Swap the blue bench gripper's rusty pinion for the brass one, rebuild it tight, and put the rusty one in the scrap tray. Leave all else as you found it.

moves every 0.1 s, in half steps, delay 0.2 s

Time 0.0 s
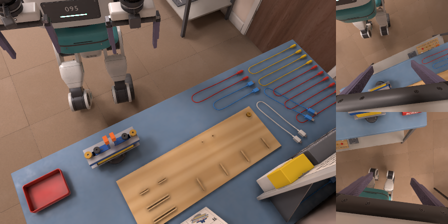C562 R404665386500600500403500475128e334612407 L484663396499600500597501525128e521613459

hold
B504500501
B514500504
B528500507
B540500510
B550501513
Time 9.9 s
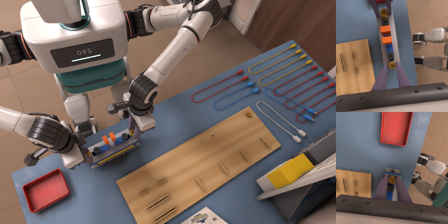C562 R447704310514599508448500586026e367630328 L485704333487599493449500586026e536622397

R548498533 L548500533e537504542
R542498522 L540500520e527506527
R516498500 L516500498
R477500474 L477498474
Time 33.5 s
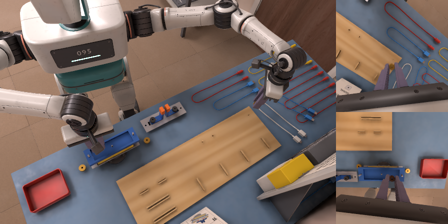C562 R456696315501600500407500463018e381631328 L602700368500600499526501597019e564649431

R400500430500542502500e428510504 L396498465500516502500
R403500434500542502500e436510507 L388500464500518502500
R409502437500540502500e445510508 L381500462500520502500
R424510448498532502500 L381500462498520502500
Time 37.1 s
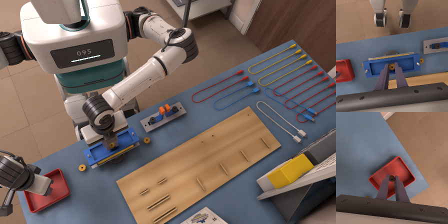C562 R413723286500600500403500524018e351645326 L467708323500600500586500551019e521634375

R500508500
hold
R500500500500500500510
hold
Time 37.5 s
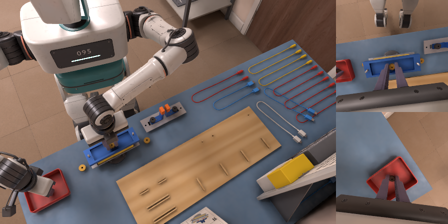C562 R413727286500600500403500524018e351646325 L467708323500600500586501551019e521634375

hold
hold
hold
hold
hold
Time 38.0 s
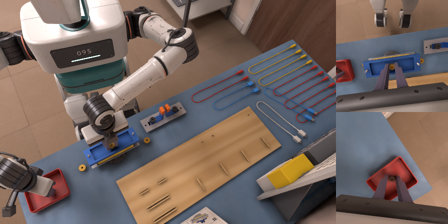C562 R413727286500600500403500524028e351646325 L467708323500600500586501551019e521634375

hold
R500472500 L500504500
R500442500 L500508500
R502428504502508500500e501470512 L500508500
R505432508506520497503e505468512
R508446515508536497500 L500502500
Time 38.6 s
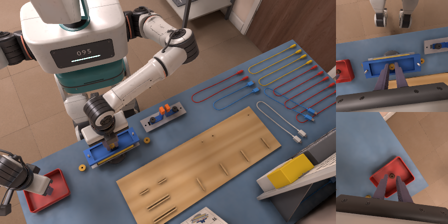C562 R414719286500600500403500525028e350644326 L467709323500600500586500551019e521634375

R510460519510552497508 L500502500500500500510
R517462524511568493500 L500502500500500500508
R521462528513574491500
R518468522509564491500
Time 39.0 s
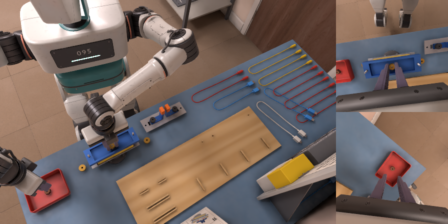C562 R416707290504600505417500555036e351638328 L467709323500600500586500551019e521634374

R512478517507546493500e485486514 L500496500
R505488510504524496500 L500476500
L500456500
L500450500
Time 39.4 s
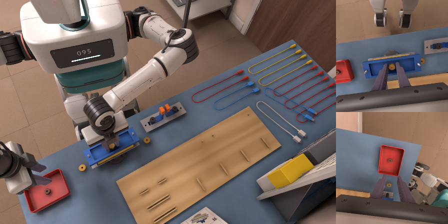C562 R419701294513599508447500585036e348635331 L467708323500600500586500551027e521634374

R500502500500500500500 L500454500
L500474500
hold
R500500498
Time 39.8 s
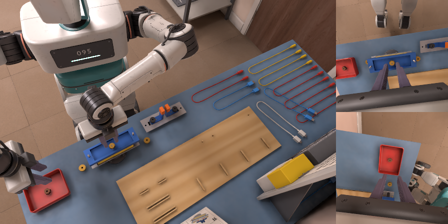C562 R419701294513599508449500586036e348635331 L467698323500600500586501552027e521631376

hold
L504500504500496500508
L526500521500474500500
L553500545500448500520
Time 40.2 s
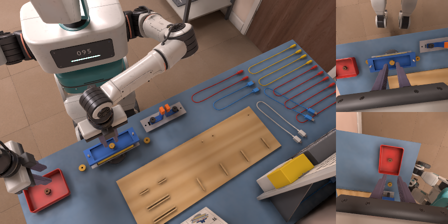C562 R419701294513599508449500586036e348635331 L467698323500600500586500552027e520630376

L577500566500426500500e568474569
L595498579502412500527e574472589
L599498582502404500500e573480599
L599500584502402500513e569490605
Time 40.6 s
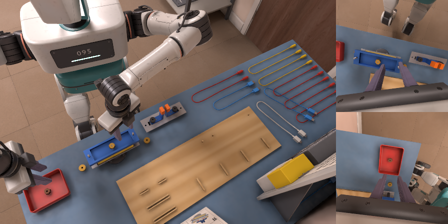C562 R419701294513599508448500586036e348635331 L481698334500600499554501584057e531627386

L599500584502404500500e564498608
L595498581502408500507e553508605
L577500564502426498500e543520584
L557504548502446498500e536534555
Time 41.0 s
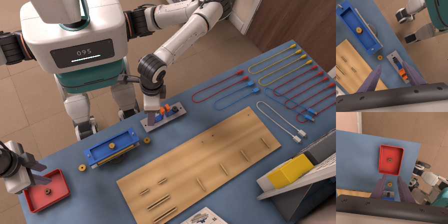C562 R419701294513599508448500586036e348635331 L503698353499600499483501599080e547624410

L535516527502468498500e525530528
L517526512502486500500
L506518503
L502506500502498498500
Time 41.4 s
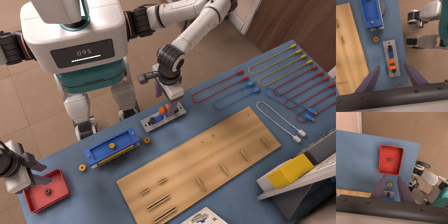C562 R419701294513599508448500586036e348635331 L513701362500600499450500586080e555631424

hold
hold
L500532500500502500494
L500562498500502500489
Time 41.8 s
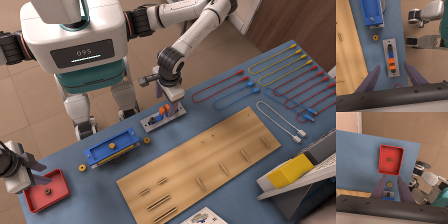C562 R419701294513599508448500586036e348635331 L514702362500600500448500586080e556631424

L500568498
L500560500e515532488
L500550500e515532490
L500542498e509520493
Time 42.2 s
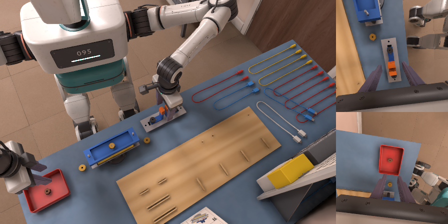C562 R419701294513599508448500586036e348635331 L514715362500600501449500586069e557635421

L500534500e506512495
L500528500e504508496
L500520500
L500510500
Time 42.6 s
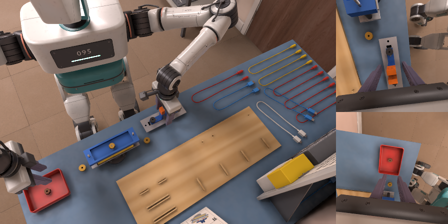C562 R419701294513599508448500586036e348635331 L514724362500600500449500586069e559640419

hold
L500500500500500500477
hold
hold
hold
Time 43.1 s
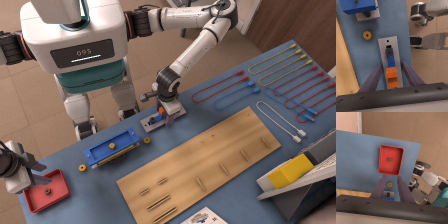C562 R419701294513599508448500586036e348635331 L514726362500600500449500586069e559641418

hold
hold
L500474500
L500446500
L500434498
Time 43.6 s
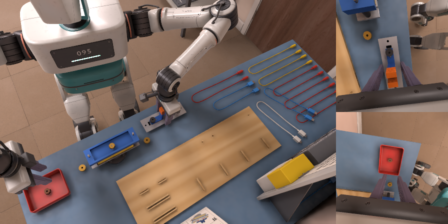C562 R419701294513599508448500586036e348635331 L514726362500600500449500586057e559641418

L500432500
L500442500e493478513
L498450498e493480509
L498442498500500500500e491480507
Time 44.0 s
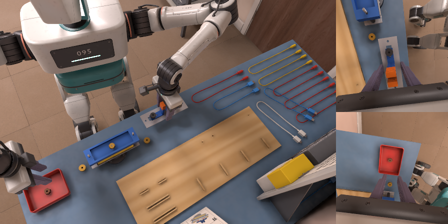C562 R419701294513599508448500586036e348635331 L514713362500600500449500586057e558638421

L493430495e488474505
L480434484e478468486
L463452470e470464465
L445474455e462464446
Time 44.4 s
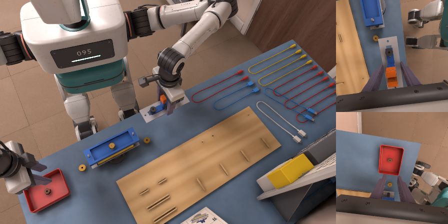C562 R419701294513599508448500586036e348635331 L513700361500600500449500586057e556633423

L434490447e455468432
L427496439e448474427
L423498436e442480426
L421498434e436484426
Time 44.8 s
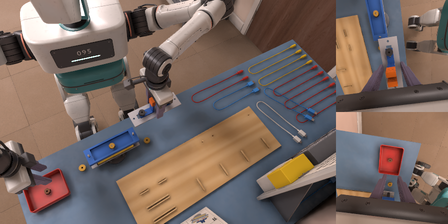C562 R419701294513599508448500586036e348635331 L502694352500600501449500586057e548625411

L421496434e432490431
L421496434e431496433
L423498436e429500439
L432498445e436504448
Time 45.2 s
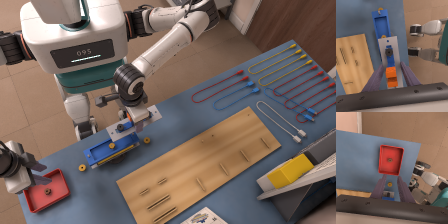C562 R419701294513599508448500586036e348635331 L485694337500600501449499586057e533622394

L445500455e448508461
L467514469e467510473
L484528484e488512483
L495532494e499510492
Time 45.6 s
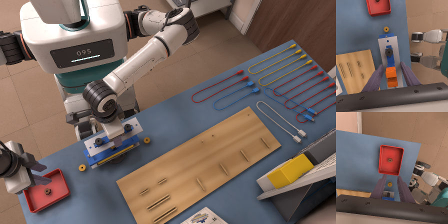C562 R419701294513599508448500586036e348635331 L469694325500600501449499586057e518623381

L500526500
L502512500
hold
hold
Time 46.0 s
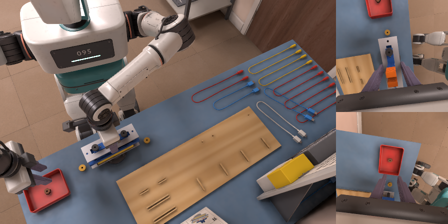C562 R419701294513599508448500586036e348635331 L467701323500600500449500586057e517625378

hold
L500498500
L500502500
L500504500
L500506500
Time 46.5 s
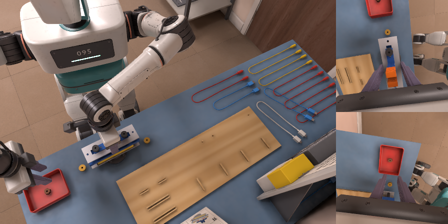C562 R419701294513599508448500586036e348635331 L467702323500600500449500586057e517626378

L500508500
L500508502
L498508502
L500506500
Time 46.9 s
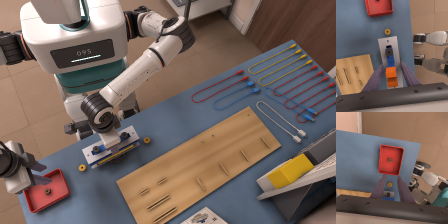C562 R419701294513599508448500586036e348635331 L467704323500600500449500586057e517626378

L500506500
L500508500
L500506500
hold
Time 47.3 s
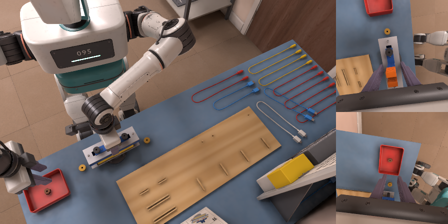C562 R419701294513599508448500586036e348635331 L467707323500600500449500586057e517627377

hold
L500502500500500500513
L500500500
hold
L500496500
L500476502
L504456504498500502500
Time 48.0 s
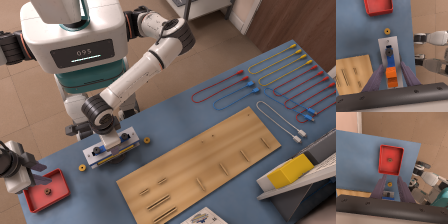C562 R419701294513599508448500586036e348635331 L467707323500600500449500586059e517627377

L517458508
R504500504 L532472519498500504495
R530506517 L551486531497500508500
R558510534 L571496541493500511492e583498566
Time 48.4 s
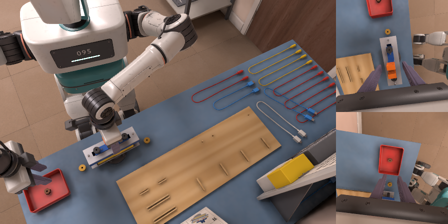C562 R419701294513599508448500586036e348635331 L469700324499600499449500586070e519625380

R575512544 L579500548493498511500e591506577
R575514546 L577502546495498511486e584518576
R558526534 L566512535497500508500e567524561
R539538522 L553524523497500506490e549526543
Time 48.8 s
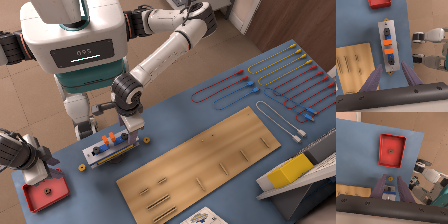C562 R430703301513599508448500586036e354633329 L483698332492600494448501586062e537625393

R517546510 L537544506e530526519
R504546504 L526560495500500502492e516526498
R500530500 L519562490
L515550490
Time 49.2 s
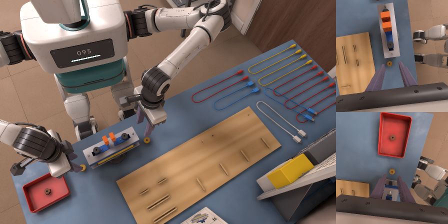C562 R439711306513599508448500586036e361634327 L495703338487599491448501586046e548631404

R500500500 L510528495
L502508498
hold
L500500500
